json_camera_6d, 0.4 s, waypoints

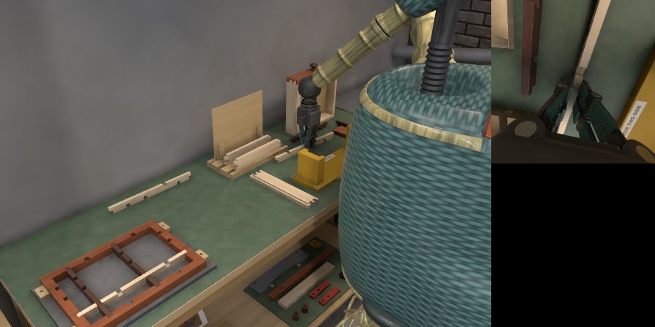R 245 -82 1810, 3 86 50, 63 37 -68, 11. Base. Camera 876, -2 -86 -51
{"arm": {"position": [0.245, -0.082, 1.810], "rotation": [0.778, -0.337, 0.530, 0.628, 0.374, -0.683], "gripper": 0.011}, "base": [0.000, 0.000, 0.000]}

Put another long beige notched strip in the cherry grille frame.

{"arm": {"position": [0.236, -0.102, 1.789], "rotation": [0.753, -0.351, 0.557, 0.658, 0.360, -0.662], "gripper": 0.000}, "base": [0.000, 0.000, 0.000]}
